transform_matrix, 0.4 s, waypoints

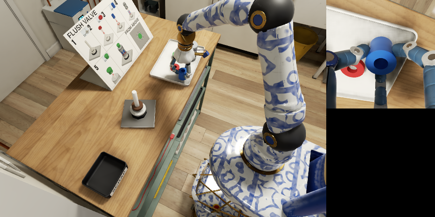R 475 -235 41, 0 0 -100, 19 98 0, 35, tips 0 -25 146, 23 13 145, -21 12 146. Base. Camera 248 400 761, 26 -48 -84, -90 -44 -3
matrix: -0.982 0.188 0.003 0.475 0.188 0.982 -0.004 -0.235 -0.004 -0.003 -1.000 0.041; gripper: 0.035; thumb: 0.000 -0.025 0.146; index: 0.023 0.013 0.145; middle: -0.021 0.012 0.146
base: 0.000 0.000 0.000

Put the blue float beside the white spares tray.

matrix: -0.984 0.176 0.003 0.475 0.176 0.984 -0.003 -0.235 -0.004 -0.003 -1.000 0.041; gripper: 0.039; thumb: 0.000 -0.028 0.146; index: 0.025 0.014 0.146; middle: -0.023 0.014 0.146
